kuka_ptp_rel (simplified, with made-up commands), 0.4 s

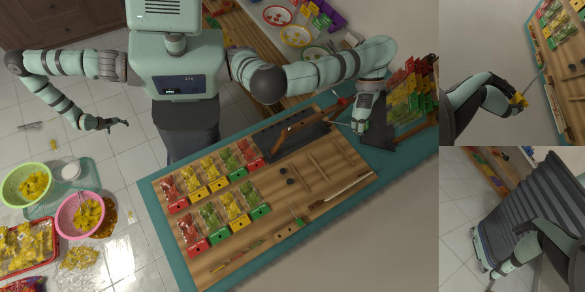R joints -29 95 -35 122 -81 41 40, 63 -379 711, 1 0 -100, -50 87 -1, 81, tips 13 -10 103, 18 89 104, 3 90 105. L joints 133 25 92 108 -45 -119 -103, 367 542 1192, 17 47 -87, -88 46 8, 18, tips 13 -24 104, 18 -55 106, 4 -55 105. Torso joints 220. Base. Camera 655 73 1749, -40 7 -91, 8 100 4

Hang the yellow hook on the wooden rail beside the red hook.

L: PTP_REL {A1 3.18, A2 9.88, A3 1.39, A4 -0.86, A5 -5.35, A6 -14.04, A7 -9.42}
L: GRIP(3.4)
